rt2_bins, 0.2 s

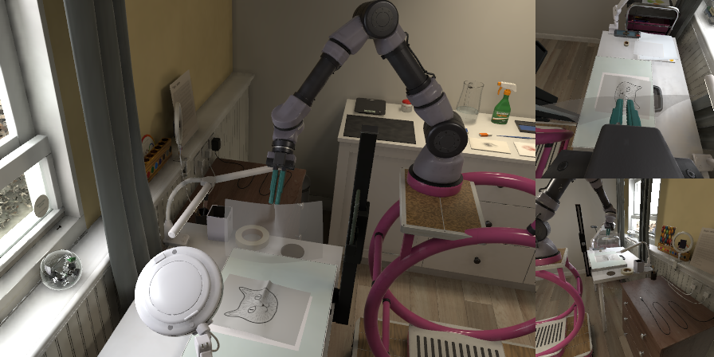R 703 269 398, 0 65 -76, 100 -1 -1, 6. Camera 479 1451 1173, 18 -85 -50, -98 -22 3

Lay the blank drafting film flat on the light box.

0 128 130 119 129 128 129 229
